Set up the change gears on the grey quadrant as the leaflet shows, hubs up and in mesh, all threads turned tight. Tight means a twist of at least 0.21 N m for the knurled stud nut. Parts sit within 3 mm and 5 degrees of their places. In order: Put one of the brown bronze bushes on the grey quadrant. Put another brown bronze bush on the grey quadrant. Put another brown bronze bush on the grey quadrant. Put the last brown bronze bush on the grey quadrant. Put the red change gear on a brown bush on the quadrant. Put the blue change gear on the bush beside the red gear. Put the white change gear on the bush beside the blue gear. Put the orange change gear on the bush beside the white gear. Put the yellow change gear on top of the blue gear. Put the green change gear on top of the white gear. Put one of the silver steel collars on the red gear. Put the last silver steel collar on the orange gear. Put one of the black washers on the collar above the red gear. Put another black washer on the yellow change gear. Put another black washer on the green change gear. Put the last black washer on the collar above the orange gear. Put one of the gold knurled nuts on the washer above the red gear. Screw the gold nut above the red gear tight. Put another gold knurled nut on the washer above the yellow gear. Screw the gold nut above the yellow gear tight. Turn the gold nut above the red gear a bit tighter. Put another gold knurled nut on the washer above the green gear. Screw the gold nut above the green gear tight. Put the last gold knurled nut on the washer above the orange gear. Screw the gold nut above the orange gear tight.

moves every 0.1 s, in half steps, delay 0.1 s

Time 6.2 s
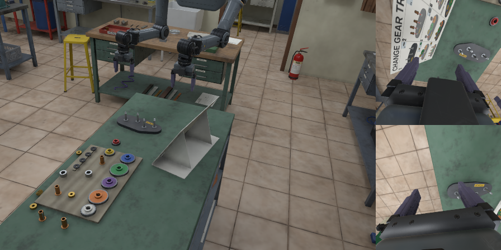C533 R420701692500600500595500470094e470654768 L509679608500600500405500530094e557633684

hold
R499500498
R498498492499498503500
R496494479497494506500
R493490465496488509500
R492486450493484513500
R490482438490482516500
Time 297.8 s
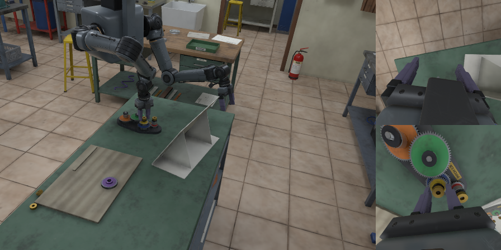C533 R458742629500600500577500564036e446621576 L580726650527594479438500422094e491706702

R500500500
hold
R500500500500500500500
hold
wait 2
R500500500500550500500
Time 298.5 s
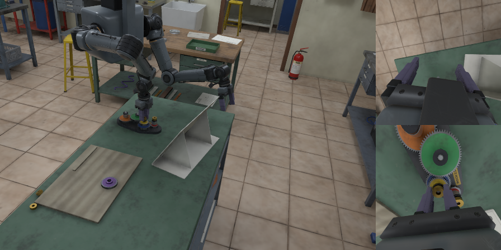C533 R457742629500600500563500578027e447620577 L580726650527594479438500422094e491706702

R500500500500598500500
R500500500500614500500
R500500500500616500500e489524485
R500500500500616500500
R500500500500616500500
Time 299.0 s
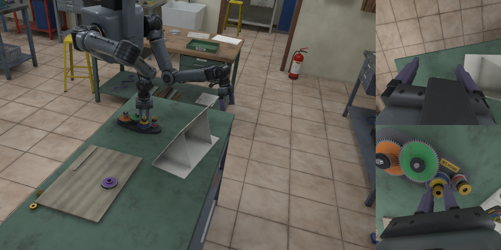C533 R457742629500600500600500508027e444625573 L580726650527594479438500422094e491706702

R500500500500614500500
R500500500500614500500
R500500500500616500500e489522488
R500500500501616499500
R500500500501616499500
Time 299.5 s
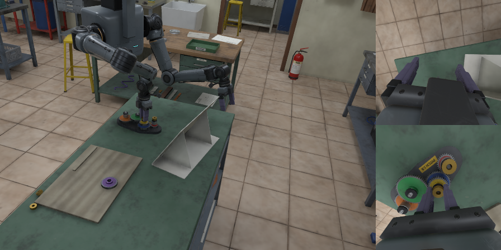C533 R458742629500600500551500414027e441633569 L580726650527594479438500422094e491706702

R500500500500614500500
R500500500500614500500e491518492
R500500500500616500500
R500500500500616500500
R500500500500616500500
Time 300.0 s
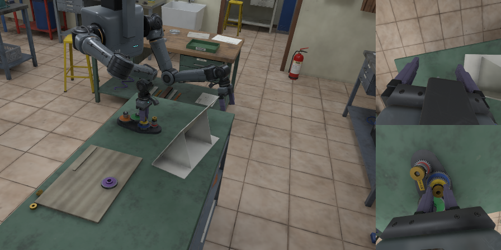C533 R458742629500600500446500416027e437640567 L580726650527594479438500422094e491706702

R500500500500614500500e490520494
R500500500500610500500
R500500500500592500500e500500500
R500500500500570500500e507484504
R500500500500558500500
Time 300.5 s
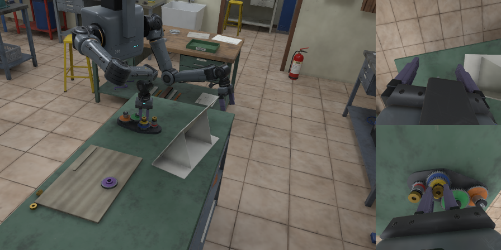C533 R458742629500600500400500502027e435644566 L580726650527594479438500422094e491706702

R500500500500556500500
R500500500500556500500
R500500500500554500500e496506496
R500500500500542500500
R500500500500528500500
